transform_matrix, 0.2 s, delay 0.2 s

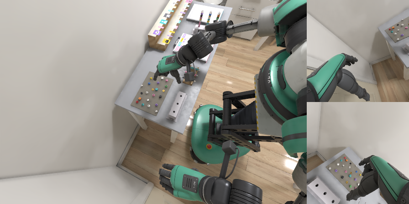R 469 -3 1014, -1 0 -100, 100 2 -1, 65, tips 15 -8 124, 15 101 125, 6 44 75, -10 40 66, -21 39 61. L 356 347 1017, 0 0 -100, -100 0 0, 96, tips 15 12 123, 21 -106 124, 4 -106 125, -13 -107 122, -28 -104 102. Base. Camera 405 320 1537, 17 -36 -92, -97 -22 -10
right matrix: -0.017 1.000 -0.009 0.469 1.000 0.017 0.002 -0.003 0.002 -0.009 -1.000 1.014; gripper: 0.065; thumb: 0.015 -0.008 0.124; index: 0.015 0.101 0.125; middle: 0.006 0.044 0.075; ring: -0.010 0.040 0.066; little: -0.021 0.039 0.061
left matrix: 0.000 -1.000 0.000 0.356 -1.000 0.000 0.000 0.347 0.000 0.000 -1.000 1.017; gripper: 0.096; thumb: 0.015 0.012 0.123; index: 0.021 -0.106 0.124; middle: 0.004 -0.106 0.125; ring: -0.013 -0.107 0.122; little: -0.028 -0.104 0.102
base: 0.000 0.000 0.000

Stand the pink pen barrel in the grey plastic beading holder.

right matrix: -0.199 0.973 -0.114 0.455 0.979 0.203 0.020 -0.032 0.043 -0.108 -0.993 0.993; gripper: 0.037; thumb: 0.015 0.013 0.124; index: 0.015 0.080 0.125; ring: -0.010 0.041 0.067; little: -0.021 0.039 0.060
